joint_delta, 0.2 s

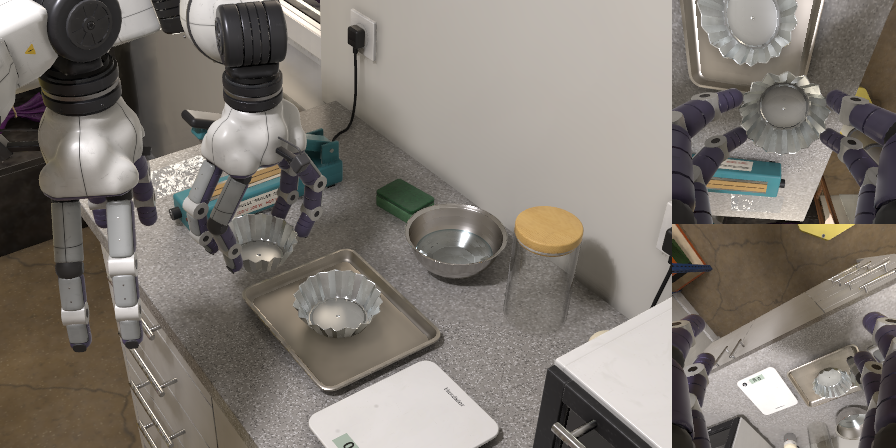R joints 129 16 -101 79 126 -98 -51, 665 -70 271, 0 0 -100, -38 92 0, 202, tips 29 -117 235, 29 116 235, -29 116 235, -29 -116 235. L joints 106 31 -85 85 -76 104 -64, 731 222 127, -3 -1 -100, -51 -86 3, 107, tips 30 67 234, 29 -66 234, -29 -66 234, -29 66 234. Torso joints 512. Camera 1193 -824 987, -24 76 -60, 95 30 -1

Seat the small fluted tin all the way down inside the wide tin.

R500501500501500502500500i500500500m500500500 L502451493405467500457485t500494499i500509499m500509499r500491499
